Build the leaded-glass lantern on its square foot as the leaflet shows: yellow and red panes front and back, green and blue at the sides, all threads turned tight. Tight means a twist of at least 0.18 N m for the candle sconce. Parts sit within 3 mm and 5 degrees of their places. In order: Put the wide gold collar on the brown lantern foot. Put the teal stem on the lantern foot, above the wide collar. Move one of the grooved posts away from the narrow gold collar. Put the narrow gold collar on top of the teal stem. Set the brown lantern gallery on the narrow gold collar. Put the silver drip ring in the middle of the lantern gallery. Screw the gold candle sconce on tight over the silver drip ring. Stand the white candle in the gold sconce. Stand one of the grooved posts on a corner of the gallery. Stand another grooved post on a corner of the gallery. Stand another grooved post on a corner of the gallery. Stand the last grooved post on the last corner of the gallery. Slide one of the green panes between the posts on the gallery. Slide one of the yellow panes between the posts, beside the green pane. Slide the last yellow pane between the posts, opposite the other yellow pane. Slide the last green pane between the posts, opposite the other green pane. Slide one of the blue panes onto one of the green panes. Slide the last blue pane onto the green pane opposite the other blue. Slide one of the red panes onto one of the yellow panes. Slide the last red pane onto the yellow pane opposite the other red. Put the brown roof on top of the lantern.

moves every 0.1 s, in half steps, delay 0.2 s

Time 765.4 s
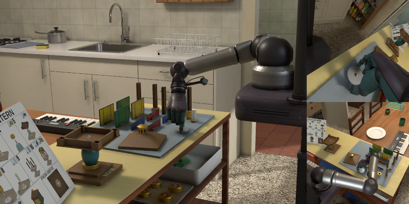C515 R524646690500600500487500401038t516511625i515583626m506544574r490540566l478539559e608572711

Rt500503500i500495500
Rt500504500i500495500
Rt500501500i500498500
Rt500506499i500494499m500500498r500500499l501500499
Rt501510499i501489498m500500497r500500497l501500497
Rt501512499i501489498m500500497
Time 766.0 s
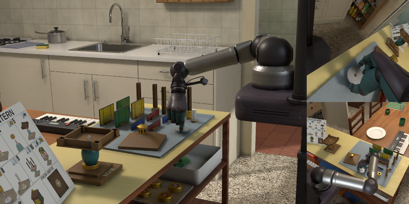C515 R524646690500600500487500401032t515514625i515577626m506544574r490540566l478539559e608572711

Rt500513498i501488498m500500497r500500497
Rm500500497r500500497l501500498
R500498496m500500497l501501498
R493484487m500500497r500500497l500500498
R482468474501498498500t501512499m500500497r500501497l500500498
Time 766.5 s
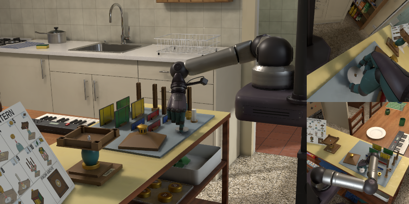C515 R524646690500600500487500401031t515515624i515576625m506544569r490540562l479539556e608572711

R461450451501496498500
R442442431500496500500m500500497r500501497l500501498e446472507
R429440413500494500500e428476506
R426442406500494500500e419482501
R424444403500492500500t501513498m500501498r500501499l500501499
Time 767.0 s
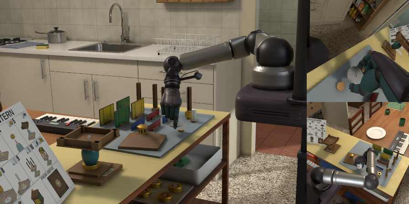C515 R516638681500600500489500401031t515514624i515576625m506544565r490541558l478540553e603567712

R421450404499492502500
R421452404499492502500
R422454402499492502500r500501499l500501499e399482481
R420454401500492500500e395484474
R420456401500492500500e389490466
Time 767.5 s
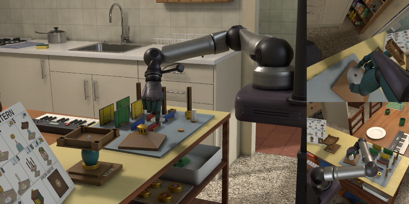C515 R499626660501600500495500400031t515515624i515576625m506545563r490542557l478542552e582562711

R418456400500492500500
R418460400499490502500
R418462400499490502500
R420464401499490502500e396490436
R419468398499492502500e397494427
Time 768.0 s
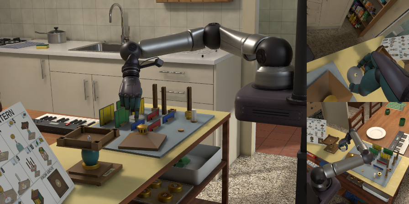C515 R480617637501600500502500400031t515515624i515576625m506545563r490542556l478542551e558558703

R419470398499492502500e399498419
R419474398499492502500e403502412
R418478400499492502500e406502402
R418490400499494502500e409504392
R422500402500494500500e419508386
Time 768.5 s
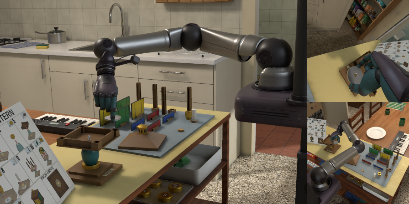C515 R462610615501600499508499400031t515515624i515576625m506545563r490542556l478542551e535556686

R437518419e439520404
R458534445501496503500
R478530474
hold
R501502498
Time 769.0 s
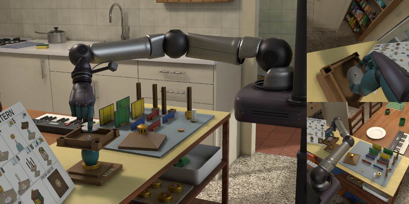C515 R447614596501600499513499401031t515515624i515576625m506545563r490542556l478542551e519559664

R503498499
hold
hold
R502504501
R502510501498500499500
R503518499
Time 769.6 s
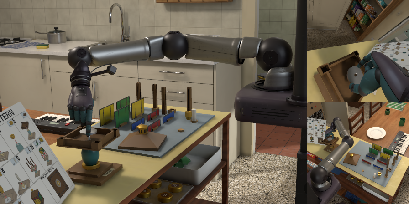C515 R446615596500600499513499401031t515515624i515576625m506545563r490542556l478542551e518560663

R503518499
R502520501
R503518502
R503514502
R503506499
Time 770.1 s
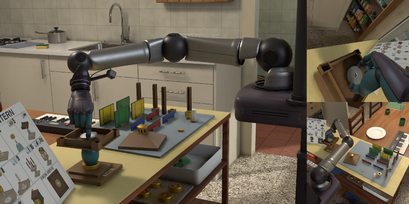C515 R446619596501600499513499401031t515514624i515576625m506545563r490542556l478542551e517562662

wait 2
R502502501t500507499i500494499
R502500501500500500500t500501500i500499500
Rt500498500i500502500
R503496502t500496500i500504500
R507476508500502500500t499492500i500510500m500499502r500499502l500499501
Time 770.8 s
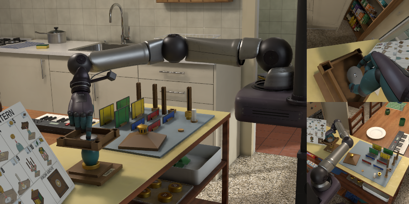C515 R446620596501600499513499401032t516513624i515576625m506545563r490542556l478542551e517563662

R514452519i500509500m500499506r500499504l500499502
R530432544500504500500t499497500i500506500l501498505e528466548
R549432568500508500500i500501500m500500506r500499506l501499503e547470576
R562446591500512500500t500502500m500500506r500499505l501498505
R569462602500514500500r500499504
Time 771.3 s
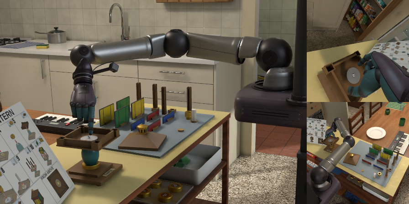C515 R449612600501600499511499401044t515506624i515586625m506544568r490541560l478541554e519559666

R572480606500514500500m500500503l500499504
R572488606500514500500r500500502l500500502e589490591
R573496607498516499500m500500501
R573502607498518499500
R574508610501518498500
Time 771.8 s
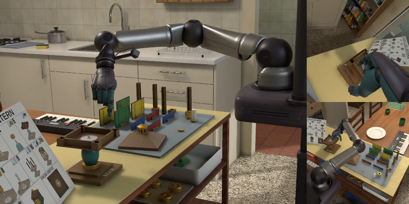C515 R463606623500600499500499400042t515508624i515586625m506544574r490540565l478539559e537553688

R573510607501518498500e601504561
R572512606500520500500
R572516606500520500500
R572518606500520500500
R572520606501520498500e603512532
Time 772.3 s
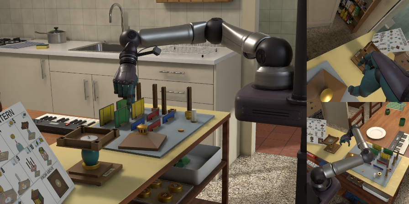C515 R479608647500600499485499401042t515508624i515586625m506544574r490540566l478539559e560553704

R572522606501520498500
R572524606501520498500
R570524605500520500500
R571526603500520500500e594516508
R571528603500520500500e589518504
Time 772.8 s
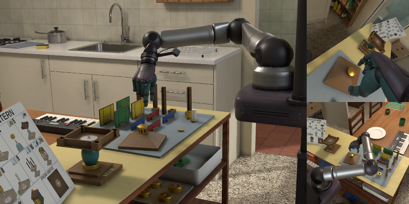C515 R494613671500600499470499405042t515508624i515586625m506544574r490540566l478539559e584555711

R571530603501520498500e582518500
R568532604501518498500e573518497
R569532602503518499500e572520494
R568534600502516501500e561520493
R568536600502516501500e557522493
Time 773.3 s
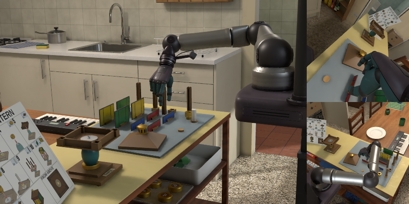C515 R510619695500600499456499410042t515508624i515586625m506544574r490540566l478539559e604559712

R567538601500516500500e546524491
R567540601501516498500e541524493
R567546599501514498500e532526492
R565544593501512498500e524524493
R554548576500508500500e511528497
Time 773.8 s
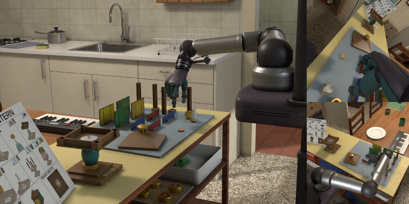C515 R525628718500600499445499417042t515508624i515586625m506544574r490540566l478539559e616564710

R540542556502506501500e505524498
R522530530e500516500
R511514513503502499500e500510500
Re500502500
hold
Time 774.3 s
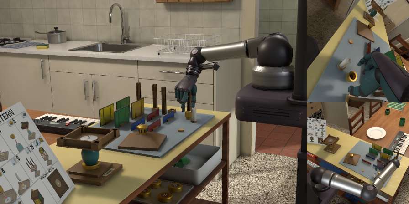C515 R534637732500600499441499420042t515508624i515586625m506544574r490540566l478539559e620570709

hold
R500508496500502500500t500505500i500495500
R500520496500504500500
R500528496t500505500i500495500
R499526497t500504500i500496500
R500516496500502500500t500503500i500496500m500500499
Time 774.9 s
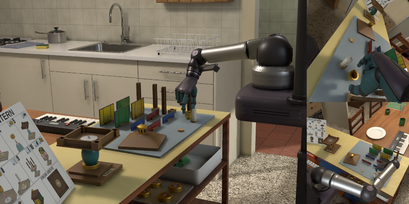C515 R534640733500600500439500421036t515512624i515582625m506544574r490540566l478539559e620571709

Ri500498500m500499500
R502500497t500503500i500495500m500500499
Rt500500501i500501500m500500501
Ri500501500
Rt500504500i500495500
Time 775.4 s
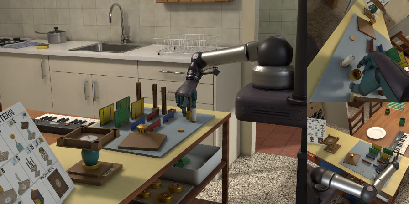C515 R534643732500600499438500421029t515516624i515576625m506543574r490540566l478539559e620573709

Rt500506500i500495500
Ri500495500
Rt500505500i500495500
Rt500505500i500495500
Rt500505500i500495500
Rt500505500
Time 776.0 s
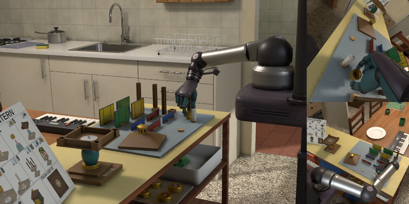C515 R534643732500600499438500421022t515521625i515572625m506544575r490540566l478539559e620573709

Rt500505500i500500499
Rt500504499i500495499m500500499
Rt501508498i501491498m500500497r500500498l501500498
Rt501511497i502486497r500500497
Rm500500497l501500497
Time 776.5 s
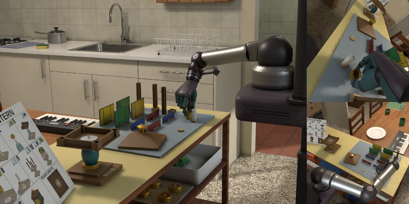C515 R534643732500600499438500421016t515526625i515570625m506544575r490540566l478539559e620573709

R500496496t501512497m500500497r500500497
R495478488502498501500i501488497m500500497r500500497l501500498
R487458474502496501500m500500497l500500498
R469442449500492500500m500500497r500500497l500500498e496470503
R451436423500488500500e485468506
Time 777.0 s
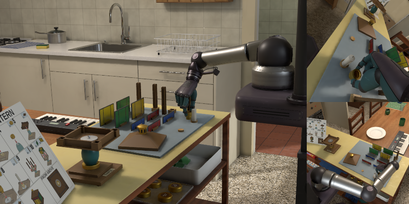C515 R534642732500600500439500421014t515526624i516568625m506544570r491540562l479539556e620572709

R437440403500484500500m500500497r500501497l500501498e475472509
R433444394500482500500e463472509
R432452392500480500500m500500497l500501498e456474510
R431456389500478500500m500501498r499501499e441476511
R430462388500476500500e435480510
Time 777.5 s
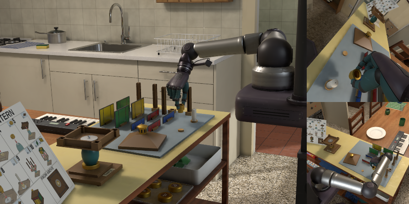C515 R523630716500600500446500416014t515526624i515568625m506544565r491541558l479540553e616565710

R430464386500474500500e424484508
R430464388500474500500m500501499r500501499l500501499e419482506
R430466386497474501500e409484502
R428470387497472501500e402490499
R428472387499472502500e396488493
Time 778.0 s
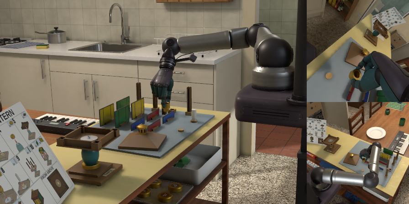C515 R507621691500600500463501407015t515526624i515568625m506545563r490541557l478541552e601560712

R428472387500470500500e389492486
R429472385500470500500e384494479
R429474385500470500500
R429476385499472502500
R428478387499472502500
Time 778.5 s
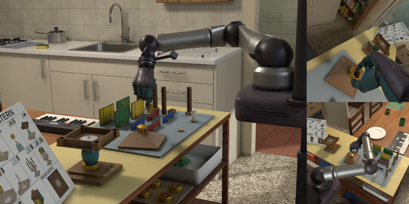C515 R491615666501600500484500401015t515526624i515568625m506545562r490542556l478541551e578558710

R429478385499472502500e380500445
R429480385500472500500e378506435
R429482385500472500500
R430484388500472500500
R430486388499474502500
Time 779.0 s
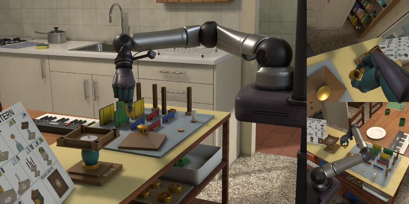C515 R475610641501600500507499400015t515526624i515568625m506545562r490542556l478541551e551557699

R430486386499476502500e398502395
R430488386499478502500e401510386
R429492385500478500500e409512372
R430496391500480500500e418512363
R444506407502484501500
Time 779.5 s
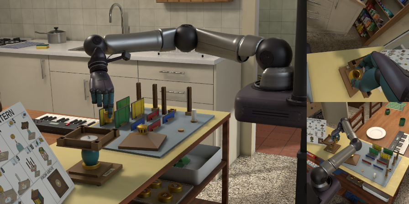C515 R458608615501600499526499404015t515526624i515568625m506545562r490542556l478541551e527557678

R458514431501490503500
R477512462
R493504484499498502500
R501498498
hold
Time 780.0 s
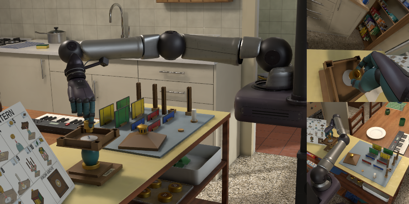C515 R446609596501600500537499407015t515526624i515568625m506545562r490542556l478541551e514559653

hold
hold
hold
R505496503
hold
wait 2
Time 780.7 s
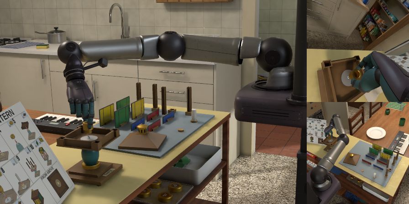C515 R446610596501600499537499407015t515526624i515568625m506545562r490542556l478541551e514559653

R503506502
R501512503498500499500
R501516503
R502514501
R504512500
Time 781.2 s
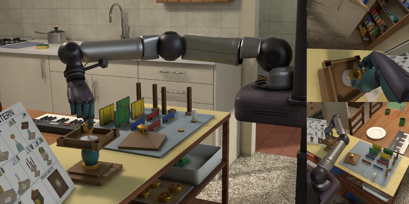C515 R446611596501600499537499407015t515526624i515568625m506545562r490542556l478541551e514560653

R503510502
hold
hold
R503500502500520500500t502513497i502486497r500501500
R503500502500542500500t502515496i502484496
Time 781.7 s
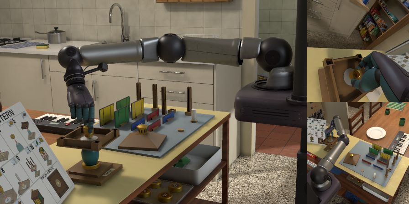C515 R446613596501600499537498407015t515527624i515568625m506545562r490542556l478541551e514561653

R503500502500568500500t502516496e541492587
R503500502499588502500
R503500502499606502500
R503500502499616502500e559424576
R503500502499612502500
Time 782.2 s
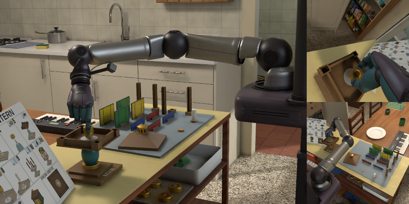C515 R446613596501600499503499400015t515527624i515567625m506545562r490543556l478541551e519559665

R503500502499604502500
R504502500499596502500e526356457
R505504498499590502500e519336403
R504504500499586502500
R503502502500584500500
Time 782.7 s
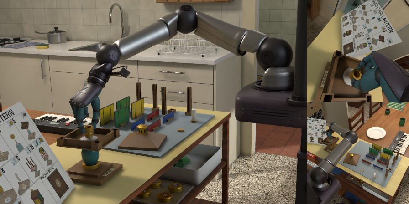C515 R446613596500600499428499430015t515526624i515567625m506545562r490543556l478541551e529536672

R503500502500584500500
R502500501500586500500
R502500501502590501500
R502500501502604501500
R502500501502616501500
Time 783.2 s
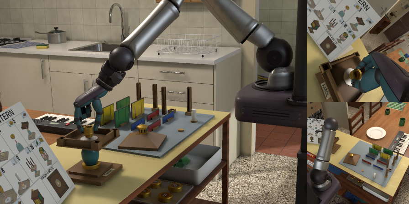C515 R446614596499600499401499488015t514527624i515567625m506545562r490543556l478541551e533507639

R502500501502626501500
R502500501503628499500
R502500501503628499500e454572426
R503500499503626499500
R504502500501626498500t505518495i502488496
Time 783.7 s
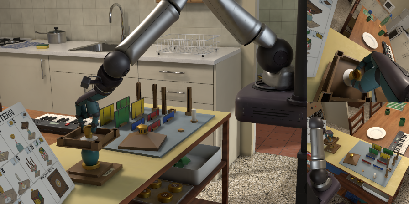C515 R446613597498600499427499568016t514525625i516566625m506545562r490543556l478541551e531508614

R504502500501626498500
R504502500502622497500
R504500497502608497500
R504500500499572497500
R504500500t507517495i501486496
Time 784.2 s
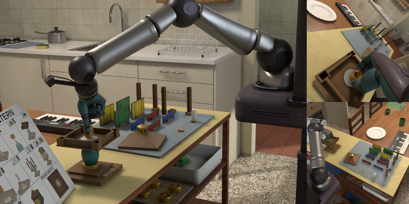C515 R446613597499600502514499599016t513525624i516566625m506545562r490543556l478541551e520529603

hold
hold
R503498502500500500500
hold
hold
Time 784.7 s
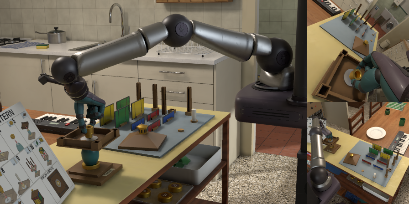C515 R446614596500600502544499590015t514526624i515567625m506545562r490543556l478541551e516541601

hold
hold
R503500502499492497500t503509498i501492498
R503500502499482497500t500501500i500499500
R504500500499460497500t500498500i500502500
R504500500499438497500t500497500i500504500
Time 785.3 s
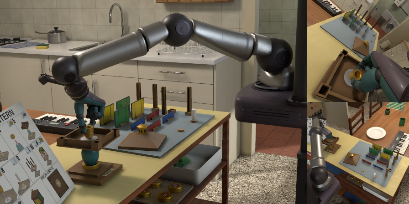C515 R446614596500600502542498591016t514526624i515567625m506545562r490543556l478541551e516540601

R505500498500412500500
R507498499500392500500i500502500e548394524
R507496499500380500500
R507496499500374500500
R505498498500374500500
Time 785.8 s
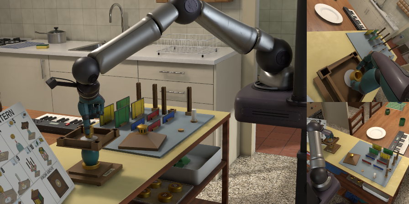C515 R446614597499600502484498599021t514522624i515571625m506545562r490543556l478541551e523524603

R505498498500374500500e541434566
R505498498500376500500
R504498500500376500500
R505498498498386499500
R505500498498396499500m500499503r500499502l500499501
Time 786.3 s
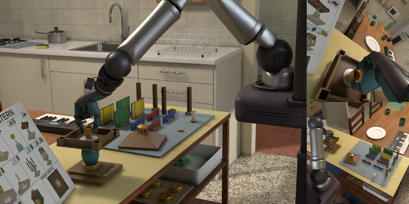C515 R446614597499600501410498544022t514522624i515571625m506545562r490543556l478541551e533506616

R503498499497406501500t500499500i500501500m500499506r500497504l500499503
R502498501499410502500r500498506l501497504e480566676
R499496502497414501500m500500506
R498494503497414501500t501500500m500500502r500501503l501499503
R497492505496414503500m500500502r500500502
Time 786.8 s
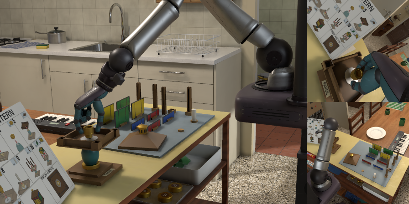C515 R447615596500600501405500468022t514521624i515572625m506544568r490540561l479539554e533508642

R500492504496410503500m500500502r500500502l500500502
R500492504496402500500r500500502l500500502
R501496503497392498500m500500502r500500502
R501498503497384498500m500500502l500500502e448630471
R503500499498380499500
